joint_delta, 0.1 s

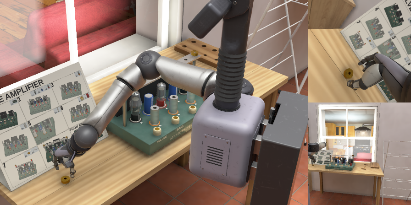R joints 97 13 53 88 55 58 -74, 556 11 45, 0 -1 -100, 98 -19 0, 35, tips 12 7 104, 13 73 106, 6 37 62, -8 34 55. Torso joints 816. Base. Camera -170 990 1080, 33 -78 -54, -92 -40 2

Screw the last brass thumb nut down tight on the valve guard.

R493493499485497488493500t499500501i500500500m500500499r500500500 B500500500
